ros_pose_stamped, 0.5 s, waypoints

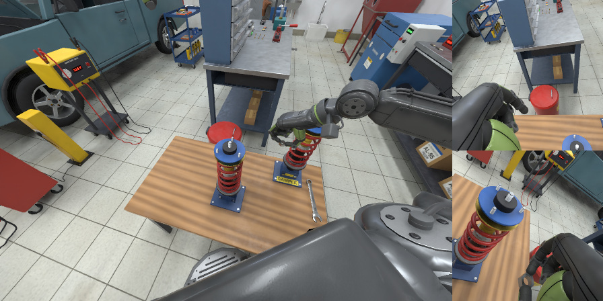R 356 -317 1045, 1 0 -100, 82 58 0, 6, tips 17 31 107, 18 61 108, 7 44 65, -10 42 58, -21 41 53. L 404 -35 1402, -8 -36 -93, -98 20 0, 44, tips 15 -6 124, 15 -87 126, 6 -43 74, -10 -40 66, -22 -39 60. Base. Camera 94 -28 1424, 60 -21 -77, -34 -94 0
right_pose: {position: {x: 0.3557, y: -0.3170, z: 1.0448}, orientation: {x: 0.460, y: 0.888, z: 0.000, w: 0.003}}
right_gripper: {position: 0.0065}
right_thumb: {thumb_x: 0.0175, thumb_y: 0.0312, thumb_z: 0.1068}
right_index: {index_x: 0.0182, index_y: 0.0609, index_z: 0.1080}
right_middle: {middle_x: 0.0065, middle_y: 0.0444, middle_z: 0.0652}
right_ring: {ring_x: -0.0099, ring_y: 0.0419, ring_z: 0.0581}
right_little: {little_x: -0.0213, little_y: 0.0405, little_z: 0.0527}
left_pose: {position: {x: 0.4045, y: -0.0354, z: 1.4024}, orientation: {x: 0.620, y: -0.761, z: 0.118, w: 0.148}}
left_gripper: {position: 0.0443}
left_thumb: {thumb_x: 0.0151, thumb_y: -0.0060, thumb_z: 0.1245}
left_index: {index_x: 0.0148, index_y: -0.0873, index_z: 0.1255}
left_middle: {middle_x: 0.0062, middle_y: -0.0433, middle_z: 0.0739}
left_ring: {ring_x: -0.0101, ring_y: -0.0404, ring_z: 0.0658}
left_little: {little_x: -0.0216, little_y: -0.0390, little_z: 0.0595}
base: {forward: 0.0000, left: 0.0000, turn_left: 0.000}

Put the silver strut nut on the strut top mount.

right_pose: {position: {x: 0.3963, y: -0.2204, z: 1.0776}, orientation: {x: 0.439, y: 0.899, z: 0.001, w: 0.005}}
right_gripper: {position: 0.0000}
right_thumb: {thumb_x: 0.0178, thumb_y: 0.0331, thumb_z: 0.1049}
right_index: {index_x: 0.0190, index_y: 0.0567, index_z: 0.1059}
right_middle: {middle_x: 0.0065, middle_y: 0.0442, middle_z: 0.0650}
right_ring: {ring_x: -0.0100, ring_y: 0.0424, ring_z: 0.0575}
right_little: {little_x: -0.0210, little_y: 0.0410, little_z: 0.0523}
left_pose: {position: {x: 0.4054, y: -0.0355, z: 1.4024}, orientation: {x: 0.620, y: -0.761, z: 0.118, w: 0.148}}
left_gripper: {position: 0.0446}
left_thumb: {thumb_x: 0.0144, thumb_y: -0.0059, thumb_z: 0.1245}
left_middle: {middle_x: 0.0062, middle_y: -0.0430, middle_z: 0.0738}
left_ring: {ring_x: -0.0101, ring_y: -0.0403, ring_z: 0.0649}
left_little: {little_x: -0.0214, little_y: -0.0389, little_z: 0.0596}
base: {forward: 0.0001, left: 0.0000, turn_left: 0.000}
